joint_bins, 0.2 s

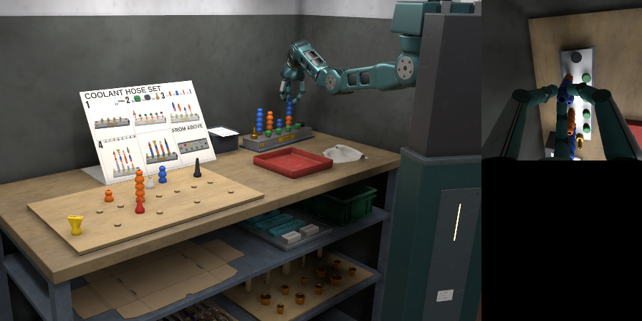R joints -15 69 47 -16 -66 -161, 758 147 160, 20 -2 -98, -98 6 -20, 19, tips 0 -16 152, 16 9 153, -16 10 152. Torso joints 603. Base. Camera -1176 791 548, 93 -21 -31, -22 -98 2

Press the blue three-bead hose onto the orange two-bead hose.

128 128 129 128 128 128 72 128 122 128 134 131 128 121 132 128 128 128 128 128
